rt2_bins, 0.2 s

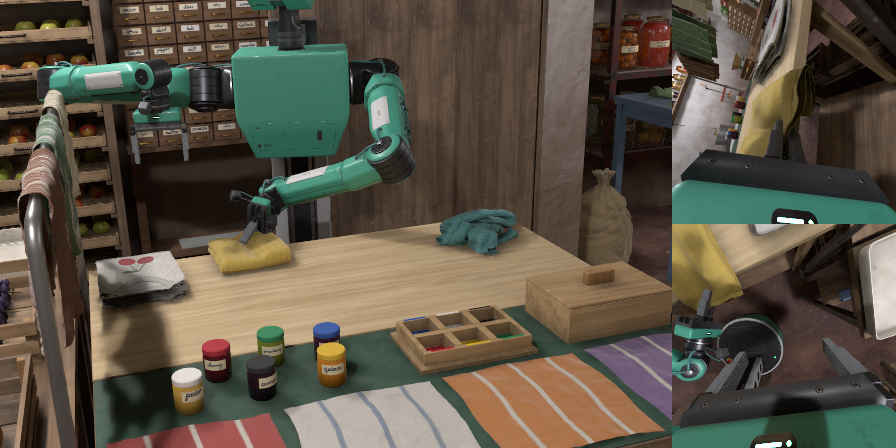R 388 -323 997, -1 0 -100, 10 -99 0, 110. L 473 -121 792, 89 -33 -31, -36 -10 -93, 5. Base. Camera 2338 135 1462, -95 -1 -32, 0 100 -4

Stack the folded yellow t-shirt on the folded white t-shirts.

0 128 128 128 128 128 128 0 129 128 133 127 135 128 254 128 128 128
